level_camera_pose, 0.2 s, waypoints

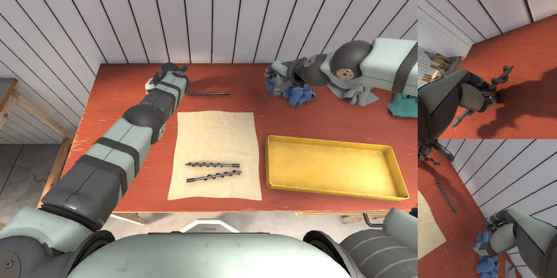R 200 484 452, -4 99 13, -26 -14 96, 42, tips 13 12 104, 18 67 105, 3 67 105, -10 67 102. L -205 651 551, 1 100 3, 89 0 -45, 3, tips 12 -30 103, 18 -45 104, 3 -45 103, -10 -48 101. Base. Head 0 62. Camera 1514, 0 88 47, 100 0 0
R550621363496599513474486596042t500500500i500500500m500500500r500500500 L449663388501600503589500455003t500500500i500500500m500500500r500500500 B500500500 E500500

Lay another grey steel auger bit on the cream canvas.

R550621363496599513474486596041m500501500 L449658388501600503589500455000t501491497i499509496r500502499 E501499
